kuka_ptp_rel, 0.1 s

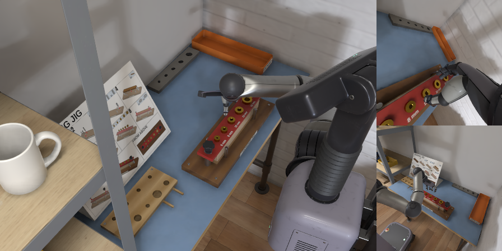R joints 165 102 21 127 47 112 -78, 370 -396 163, 1 1 -100, 18 -98 -1, 55, tips 13 6 104, 20 73 105, 5 73 105, -8 34 55. Torso joints 806. Base. Camera 124 531 1113, 26 -62 -74, -92 -39 0

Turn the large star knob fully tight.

PTP_REL {A1 -4.81, A2 3.05, A3 6.21, A4 -1.26, A5 -2.21, A6 -2.77, A7 -6.21}
GRIP(55.1)
SET_torso({t1 1.6})
